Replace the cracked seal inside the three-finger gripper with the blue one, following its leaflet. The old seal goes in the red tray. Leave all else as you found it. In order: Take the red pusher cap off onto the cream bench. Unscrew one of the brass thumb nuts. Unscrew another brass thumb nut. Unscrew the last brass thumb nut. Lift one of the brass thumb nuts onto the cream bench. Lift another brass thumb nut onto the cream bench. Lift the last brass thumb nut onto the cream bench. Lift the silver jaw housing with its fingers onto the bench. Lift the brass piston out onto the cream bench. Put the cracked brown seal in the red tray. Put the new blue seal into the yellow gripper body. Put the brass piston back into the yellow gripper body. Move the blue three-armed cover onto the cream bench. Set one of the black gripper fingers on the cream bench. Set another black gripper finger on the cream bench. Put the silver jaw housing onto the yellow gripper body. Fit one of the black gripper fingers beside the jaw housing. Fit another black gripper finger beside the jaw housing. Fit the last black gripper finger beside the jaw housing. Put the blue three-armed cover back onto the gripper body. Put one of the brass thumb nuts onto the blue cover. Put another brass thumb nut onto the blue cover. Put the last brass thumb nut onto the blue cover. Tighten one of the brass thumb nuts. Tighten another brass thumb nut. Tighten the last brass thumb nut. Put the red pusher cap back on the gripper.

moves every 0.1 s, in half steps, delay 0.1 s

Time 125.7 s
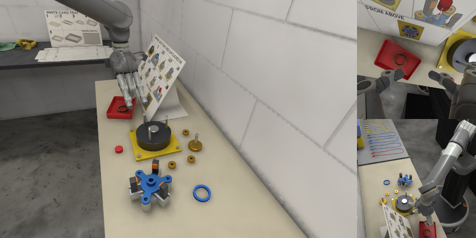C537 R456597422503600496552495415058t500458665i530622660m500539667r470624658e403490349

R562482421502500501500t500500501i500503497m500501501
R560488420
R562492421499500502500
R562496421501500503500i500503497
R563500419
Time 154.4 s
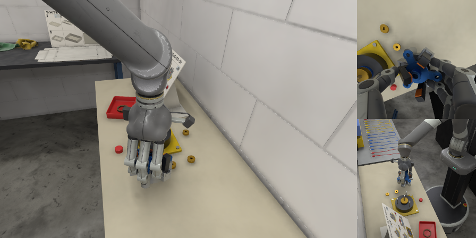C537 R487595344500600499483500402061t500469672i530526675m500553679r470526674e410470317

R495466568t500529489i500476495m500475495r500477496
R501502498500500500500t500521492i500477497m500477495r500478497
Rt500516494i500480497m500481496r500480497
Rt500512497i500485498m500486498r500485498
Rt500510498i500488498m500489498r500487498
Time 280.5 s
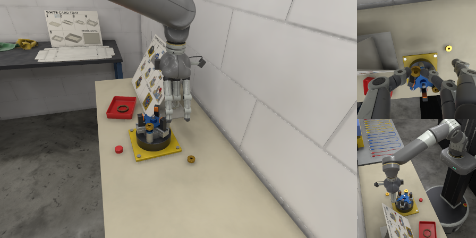C537 R496586398500600499507499400021t500475675i530595676m500519678r470595676e419490343

R432480492497568501500
R429490493499568502500
R430500491499566502500
R439510492497558501500
R449522494497548501500
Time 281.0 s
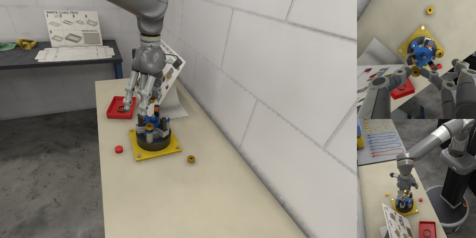C537 R478584395499600499446499416021t500475675i530595676m500519678r470595677e403483341

R472538496500528500500
R491544499500508500500
R498540499
R500532500
R500522500
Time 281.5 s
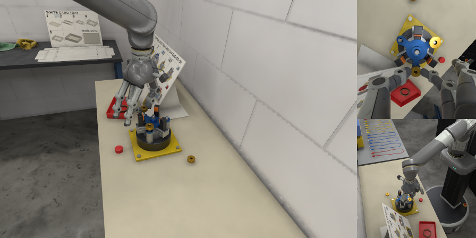C537 R474595395499600499436498423021t500475675i530595676m500519678r470595677e401485344

R501516498500500500500
R500510500
hold
hold
R501500498
hold
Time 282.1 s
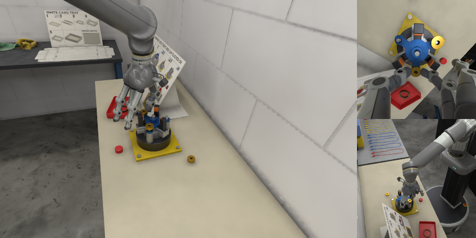C537 R474597395499600499436498423023t500475676i530595676m500520678r470595677e401486345

hold
hold
R501500498
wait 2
Rt500506498m500492497
Rt500501500m500499500
Rt500498500m500501500
Rt500497500m500502500
Rt500496500m500503500
Rt500495500i500508496m500508500r500509496
Ri500517491m500507500r500517491
R500500500t500498500i500520487r500517490
Ri500519487r500514491
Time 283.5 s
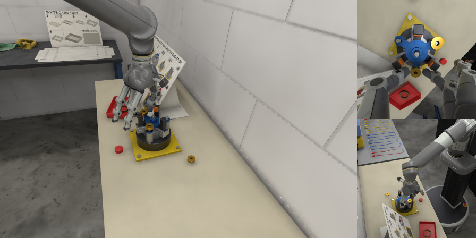C537 R474597395499600499436498423035t500469676i530607671m500527678r470607671e401486345

Rr500511491
R500486500i500508493r500510491
R500464500i500503497r500508493
R502450497i500504496
R508450495i500503497r500503498
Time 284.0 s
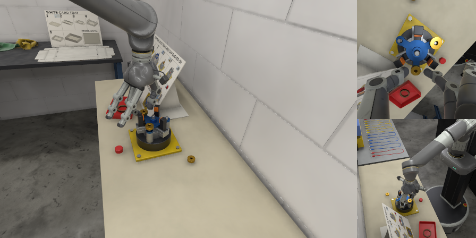C537 R474592395499600499436499423037t500469676i530620661m500529678r470623658e400483343

R524458484
R550472466
R571486452i500503497
R582498446i500506494
R584510442
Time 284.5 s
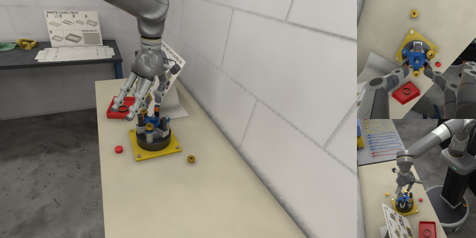C537 R486584386499600499436498423037t500469676i530618663m500529678r470625657e408483340

R584520442
R581530443
R577542447
R571556452
R562570459
